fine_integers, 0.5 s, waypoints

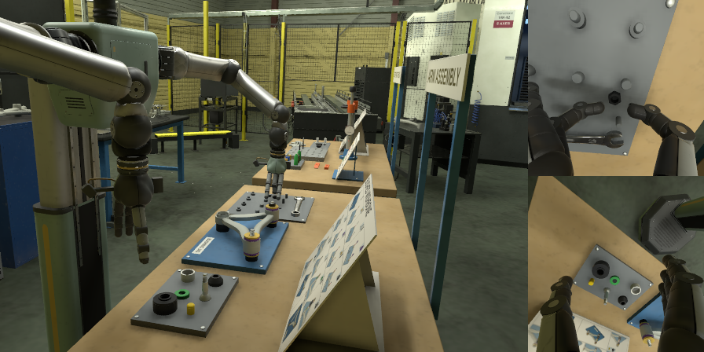R 374 -370 149, -1 0 -100, -71 71 1, 126, tips 0 -75 145, 23 74 147, 0 74 147, -23 74 147. L 434 508 24, -2 1 -100, -14 99 1, 29, tips 0 24 129, 23 -102 129, 0 -23 130, -23 -103 129. Base. Camera 857 -1073 499, -28 93 -24, 96 29 3
37408,-36967,14899,11988,-28968,-72,12610,0,-7533,14508,2303,7368,14672,0,7367,14672,-2303,7366,14673,43379,50765,2357,2270,-31182,-107,2944,0,2434,12926,2303,-10248,12906,0,-2281,13036,-2303,-10256,12926,0,0,0

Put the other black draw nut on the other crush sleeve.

37406,-36965,14913,11991,-28980,-76,12610,0,-7528,14510,2303,7360,14675,0,7360,14675,-2303,7360,14675,43367,50496,-61,2238,-31211,-130,2885,0,2363,12842,2303,-10258,12895,0,-2292,13028,-2303,-10249,12934,-5,16,3
